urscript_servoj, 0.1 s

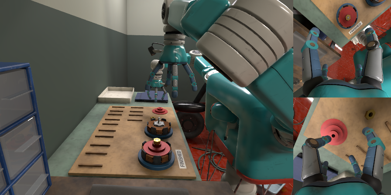R joints 68 107 -64 118 105 -80 33, 362 -463 875, 0 1 -100, 100 -8 0, 65, tips 0 -43 123, 67 0 123, 0 36 123, -70 0 123. L joints 122 52 -67 102 -54 103 -6, 352 103 1092, 0 0 -100, 0 -100 0, 126, tips 0 73 123, 73 0 123, 0 -73 123, -73 0 123. Torso joints 311. Base. Camera 430 621 1223, -1 -95 -31, -100 0 2
servoj([1.1912, 1.8707, -1.1245, 2.0646, 1.8298, -1.4003, 0.5783]) # right
rq_move(123) # right
set_thumb([0.000, -0.043, 0.123]) # right
set_index([0.067, 0.000, 0.123]) # right
set_middle([0.000, 0.036, 0.123]) # right
set_ring([-0.070, 0.000, 0.123]) # right
servoj([2.1261, 0.9049, -1.1647, 1.7884, -0.9365, 1.7901, -0.1010]) # left
rq_move(0) # left
set_thumb([0.000, 0.073, 0.123]) # left
set_index([0.073, 0.000, 0.123]) # left
set_middle([0.000, -0.073, 0.123]) # left
set_ring([-0.073, 0.000, 0.123]) # left
set_torso([0.311])
set_base([0.000, 0.000, 0.0000])

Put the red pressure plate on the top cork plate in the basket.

servoj([1.1873, 1.8770, -1.1255, 2.0601, 1.8245, -1.3982, 0.5685]) # right
rq_move(118) # right
set_thumb([0.000, -0.045, 0.123]) # right
set_index([0.060, 0.000, 0.123]) # right
set_ring([-0.061, 0.000, 0.123]) # right
